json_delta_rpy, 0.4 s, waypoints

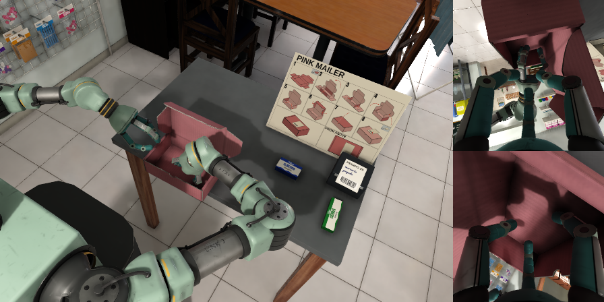R 533 -45 844, 27 38 -89, -96 9 -26, 58, tips 0 -30 147, 46 25 149, -25 14 147. L 495 65 943, 19 -79 -58, 91 36 -19, 32, tips 0 23 147, 22 -12 147, -21 -12 147. Base. Camera 29 -412 1753, 55 26 -80, 51 -86 7

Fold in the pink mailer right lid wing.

{"right": {"position": {"x": -6.1, "y": -34.5, "z": 71.5}, "rotation": {"roll": 5.8, "pitch": 3.5, "yaw": -2.1}, "grip": 0.43, "thumb": {"thumb_x": 0.0, "thumb_y": -5.6, "thumb_z": -0.1}, "index": {"index_x": -12.3, "index_y": -4.9, "index_z": -1.4}, "middle": {"middle_x": -7.2, "middle_y": 3.5, "middle_z": -0.1}}, "left": {"position": {"x": 4.6, "y": -29.8, "z": -8.1}, "rotation": {"roll": 18.3, "pitch": -6.9, "yaw": -3.8}, "grip": 0.00, "thumb": {"thumb_x": 0.0, "thumb_y": -19.8, "thumb_z": -5.8}, "index": {"index_x": -21.5, "index_y": 12.5, "index_z": -8.7}, "middle": {"middle_x": 22.3, "middle_y": 12.5, "middle_z": -8.6}}, "base": {"forward": 0.0, "left": -0.2, "turn_left": 0.0}}
